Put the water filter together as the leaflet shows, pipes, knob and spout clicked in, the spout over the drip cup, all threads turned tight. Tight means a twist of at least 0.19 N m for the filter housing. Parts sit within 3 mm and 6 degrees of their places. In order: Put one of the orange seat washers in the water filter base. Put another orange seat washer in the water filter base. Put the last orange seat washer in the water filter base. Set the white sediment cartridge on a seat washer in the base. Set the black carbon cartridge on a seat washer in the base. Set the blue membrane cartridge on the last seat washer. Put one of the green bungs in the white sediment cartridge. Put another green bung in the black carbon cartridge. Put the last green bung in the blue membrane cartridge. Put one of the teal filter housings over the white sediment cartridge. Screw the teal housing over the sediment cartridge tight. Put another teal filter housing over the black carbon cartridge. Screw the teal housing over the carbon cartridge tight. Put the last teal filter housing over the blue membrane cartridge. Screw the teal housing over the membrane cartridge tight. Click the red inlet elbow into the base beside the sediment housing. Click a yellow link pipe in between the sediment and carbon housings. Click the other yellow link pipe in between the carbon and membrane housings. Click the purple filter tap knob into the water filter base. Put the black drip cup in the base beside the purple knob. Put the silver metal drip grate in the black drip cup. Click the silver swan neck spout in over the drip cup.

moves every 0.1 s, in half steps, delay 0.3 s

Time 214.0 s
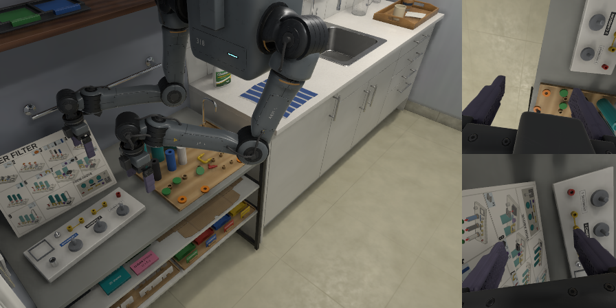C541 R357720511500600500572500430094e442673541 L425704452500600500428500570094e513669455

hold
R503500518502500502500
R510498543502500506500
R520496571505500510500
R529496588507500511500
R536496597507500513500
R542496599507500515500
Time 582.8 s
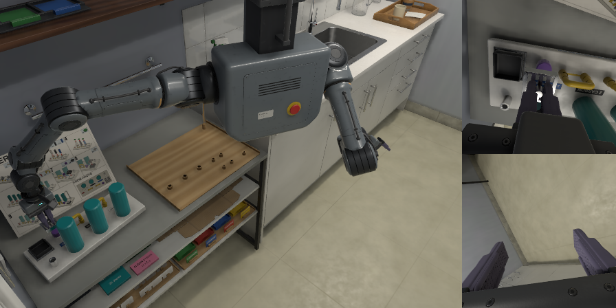C541 R665765551568570520435571474094e601691463 L335750445500600500565500576011e391627441

L498532496
hold
L500500498500500500500
hold
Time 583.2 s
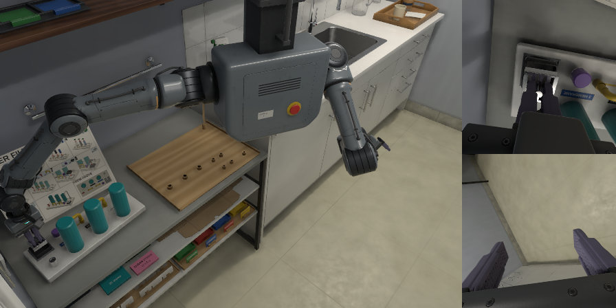C541 R665765551568570520435571474094e601691463 L328759435500600500564500577011e386637448

hold
L500508502
L498516504
L498520504
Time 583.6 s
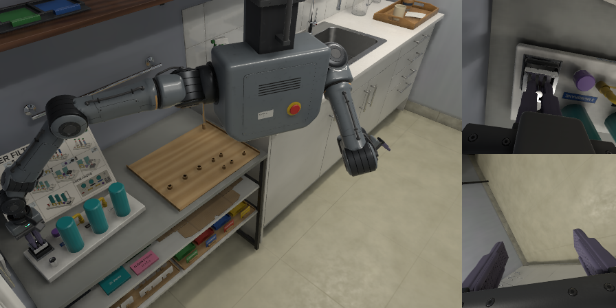C541 R665765551568570520435571474094e601691463 L328761434500600500564500577011e386638449

L500520502
L502520500
L504524500
L504524502
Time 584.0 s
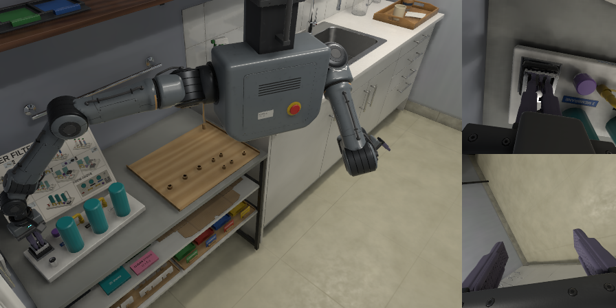C541 R665765551568570520435571475094e601691463 L328763435500600500564500577011e385641451

L506520503
hold
hold
L500500500500500500517
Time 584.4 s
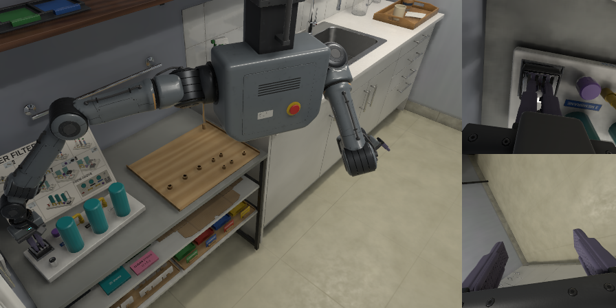C541 R665765551568570520435571474094e601691463 L328767435500600500564500577011e384643454

hold
hold
hold
hold
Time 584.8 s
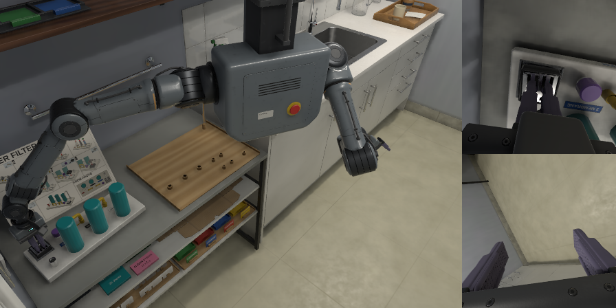C541 R665765551568570521435571474094e601691463 L328767435500600500564500577011e384643454

hold
L504478500
Re500502500 L510454501e511452465
L518432505
L527416508
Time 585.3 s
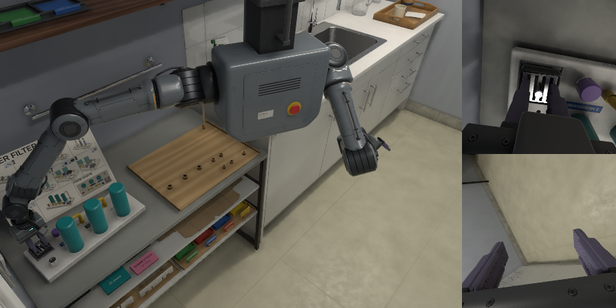C541 R665765551569570520435571474094e601691463 L328767435500600500564500577028e384643454

L531410514
L533410511
L533410511502500498500
L533412511
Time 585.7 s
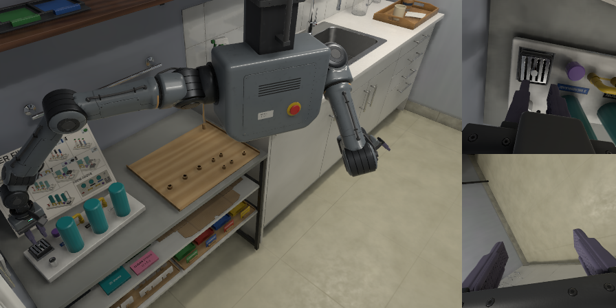C541 R665765551568570521435571474094e601691463 L332753436499600500564501577028e389629444

L533412511
L531416510
L525434506
L518454505
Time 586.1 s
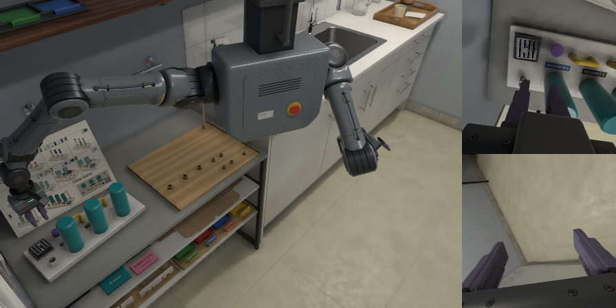C541 R665765551569570520435571475094e601691463 L339733438500600500564500577028e397612436

L510476505
hold
hold
hold
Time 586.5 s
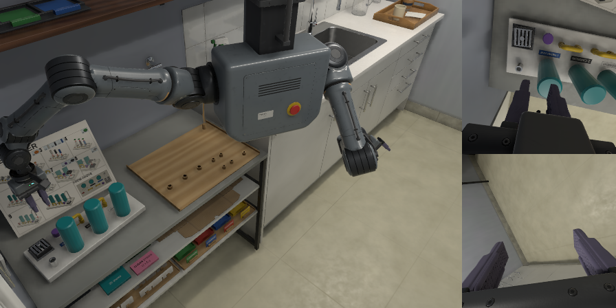C541 R665765551569570520435571475094e601691463 L344718440500600500564500577028e405601433

hold
B499500500
B491497500
L500500498 B477491500
B464486500
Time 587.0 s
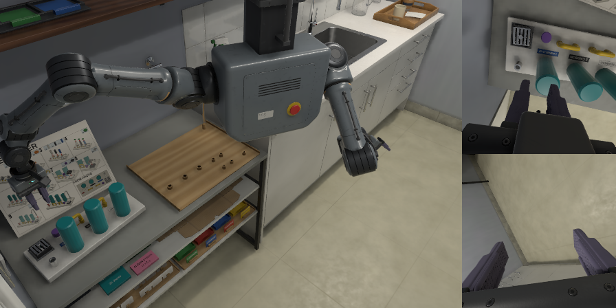C541 R665765551569570520435571475094e601691463 L345717440500600500564500577028e406601433

B457483500
B458484500
B466487500
B480493500
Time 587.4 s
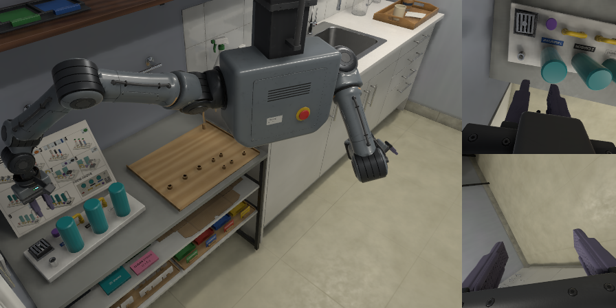C541 R673765541569570520435571475094e607691456 L353717431500600500564500577028e412601426

hold
hold
hold
hold
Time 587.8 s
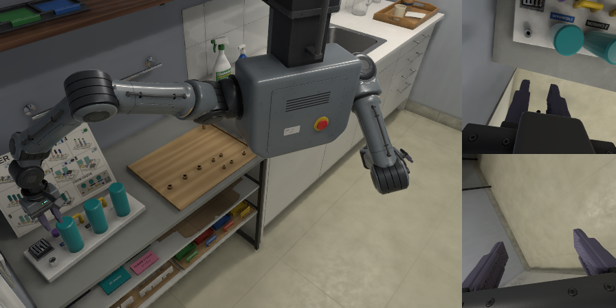C541 R682765530569570520435571474094e618691444 L362717420500600500564500577028e422601414

hold
hold
hold
L517494517
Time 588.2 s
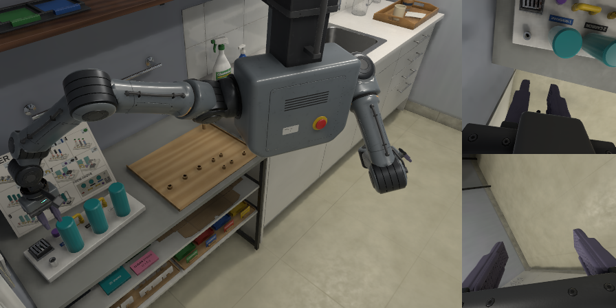C541 R681765532569570520435571474094e617691444 L361717421500600500564500577028e422601414

L535488535
L551482554
L562480565
L566478569
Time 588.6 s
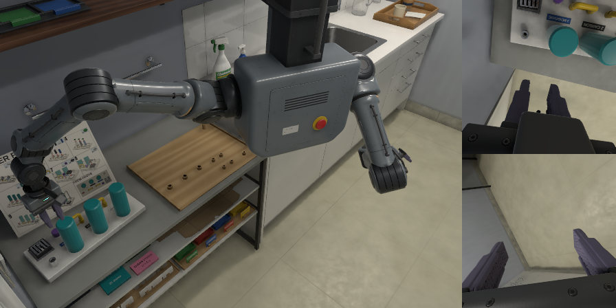C541 R681765532569570520435571474094e617691444 L364716424500600500564500577028e423600414

L566478565
L553482554
L537488537
L518494521
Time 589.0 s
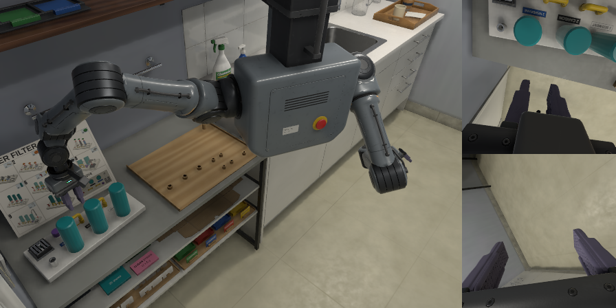C541 R681765532569570520435571475094e617691444 L377712438500600500564500577028e429594411

L504498506
hold
hold
L500502502
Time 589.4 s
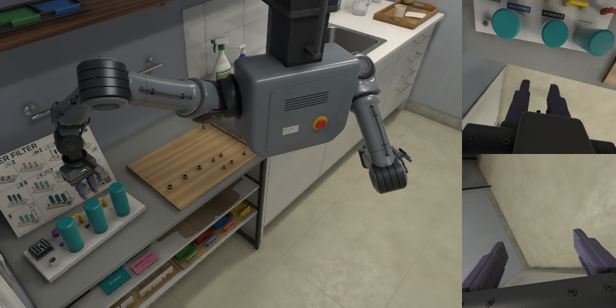C541 R681765532569570520435571475094e617691444 L384709444500600500564500577028e432592410

L501504508502502500500
L501508518504506500500
L502512530508510497500
L504518546512514497500
L507522560514516497500
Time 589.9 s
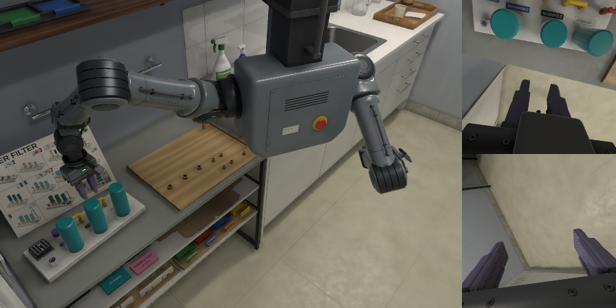C541 R681765532569570520435571475094e617691444 L384710445500600501565499576028e432592410

L512524573516520497500
L513526587520524496500
L518526601524528496500e466544505
L523524614528530496500e464550505
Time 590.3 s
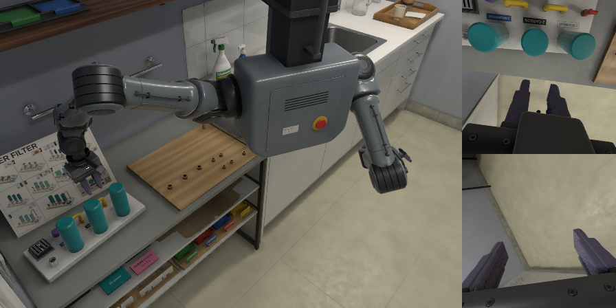C541 R681765532569570520435571474094e617691444 L385713454503600508572492569028e428596411

L532520626532534495500e461552513
L541514637534536497500e459556519
L554506642536540497500e460560521
L572498641538546493500e458564529
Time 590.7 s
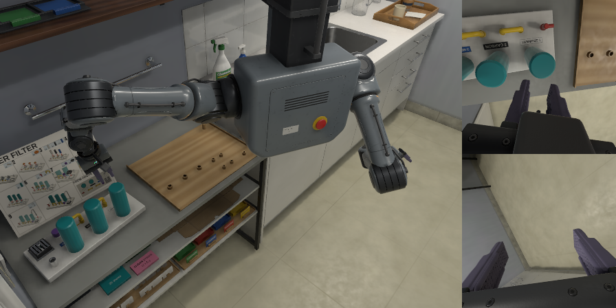C541 R681765532569570520435571474094e617691444 L389719476509597524584479551028e420605413

L591490633537554491500e459566535
L602488622533556491500e458568548
L607492606528554494500e459564558
L608498594524554498500e459564568
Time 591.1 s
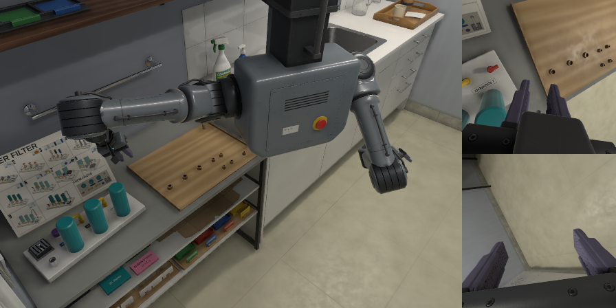C541 R681765532569570520435571475094e617691444 L401721507524587544593467515028e411618418

L609498587524554502500e464558577
L613494581524554504500
L616488573525556506500
L618482567525556510500e478534598
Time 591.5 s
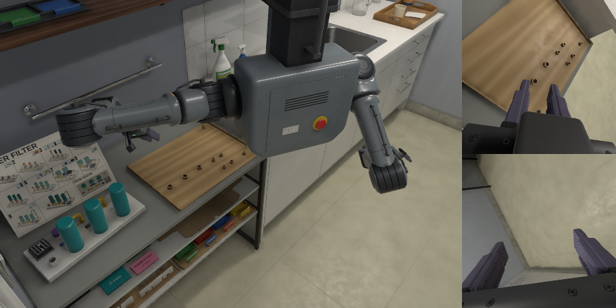C541 R681765532569570520435571474094e617691444 L425719531548575546588464468028e402633431

L619478560527558512500e485524608
L617474551527560512500e491516615
L616476539527562514500e499506616
L611474529527562516500e507494616
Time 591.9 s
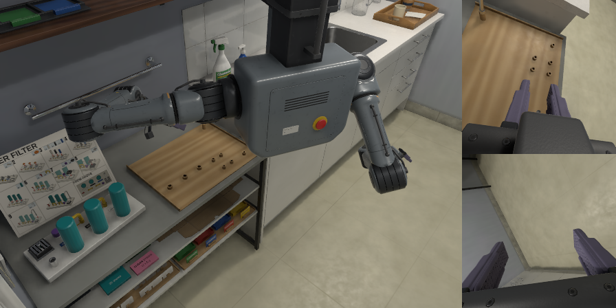C541 R681765532569570520435571475094e617691444 L451717547562570536567478429028e396643451

L604476520528562518500e515486615
L597478512528562520500e523478614
L591480505528562520500e529470610
L582484499526560520500e537462603
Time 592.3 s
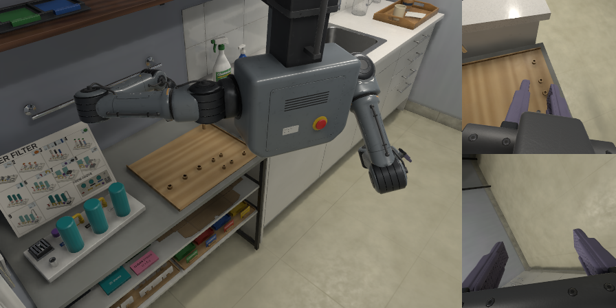C541 R681765532569570520435571475094e617691444 L476711557568571520527501404028e396644476

L572486494526558522500e542456593
L561490491526558524500e547450586
L551494486522556524500e555448580
L543496486520554524500e560444573
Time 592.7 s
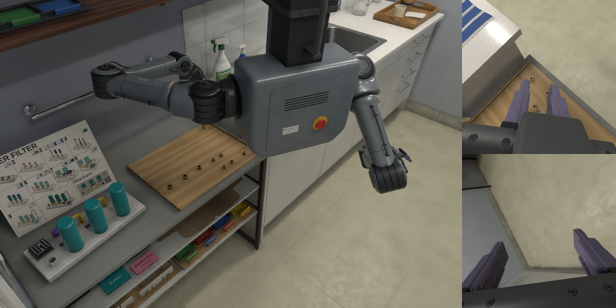C541 R681765532569570520435571474094e617691444 L496707558562578504478522405028e403638500

L533500487520552524500e563444563
L527500488518550525500e563446555
L519502488516546523500e564452547
L513504491514542523500e559454539
